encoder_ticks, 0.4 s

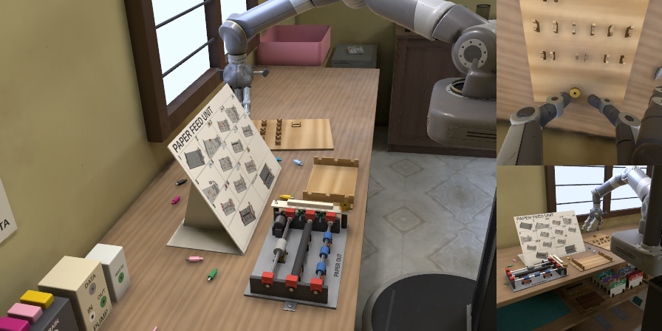R joints 26 66 33 56 -54 78 -125, 771 -135 86, -1 1 -100, -29 96 1, 30, tips 0 -28 176, 30 125 157, 0 26 178, -30 124 157. Torso joints 783. Base. Camera 146 1275 686, 35 -81 -46, -93 -37 -6
2342,2801,2423,2686,1430,2936,620,30,0,-28,176,30,125,157,0,26,178,-30,124,157,783,0,0,2048

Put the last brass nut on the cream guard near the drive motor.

2322,2843,2413,2616,1425,2950,599,30,0,-28,176,30,124,157,0,26,178,-30,124,158,783,0,0,2048
